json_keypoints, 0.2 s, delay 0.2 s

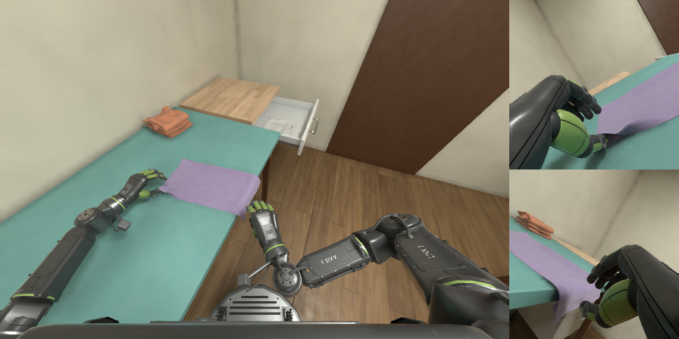R 372 14 831, 68 33 -66, 65 14 74, 27, tips 15 26 124, 21 68 125, 4 68 126, -13 68 122, -28 70 109. L 506 367 830, 62 -41 -67, -64 23 -73, 28, tips 15 -25 125, 21 -68 125, 4 -68 125, -12 -68 121, -28 -70 109. Base. Head 0 48. Camera 100 2 1363, 67 0 -74, 0 -100 0
{"right": {"points": [290.4, -24.8, 910.3, 356.6, 10.9, 814.0, 387.1, 17.7, 848.8], "thumb": [15.0, 26.0, 124.3], "index": [20.8, 67.8, 125.4], "middle": [3.7, 67.8, 125.5], "ring": [-12.5, 67.9, 121.5], "little": [-27.5, 69.6, 108.8]}, "left": {"points": [430.9, 415.3, 909.8, 490.3, 372.2, 811.9, 520.9, 361.1, 847.1], "thumb": [15.1, -24.7, 124.9], "index": [21.0, -67.7, 125.5], "middle": [4.0, -67.6, 125.2], "ring": [-12.2, -68.0, 121.4], "little": [-27.8, -70.1, 108.9]}, "base": [0.0, 0.0, 0.000], "head": [0.001, 0.837]}

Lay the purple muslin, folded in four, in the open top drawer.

{"right": {"points": [267.7, -29.4, 916.5, 333.8, 6.3, 820.1, 364.5, 13.0, 855.1], "thumb": [15.0, 26.1, 124.3], "index": [21.3, 67.8, 125.9], "middle": [3.7, 67.3, 124.8], "ring": [-12.3, 68.5, 121.5], "little": [-28.1, 69.0, 109.0]}, "left": {"points": [411.6, 421.5, 923.9, 471.2, 378.2, 826.3, 501.3, 367.2, 860.9], "thumb": [14.8, -25.7, 124.2], "index": [21.0, -68.3, 125.6], "middle": [3.8, -68.4, 125.4], "ring": [-12.0, -67.7, 121.1], "little": [-27.7, -70.2, 108.8]}, "base": [0.1, 0.2, 0.000]}
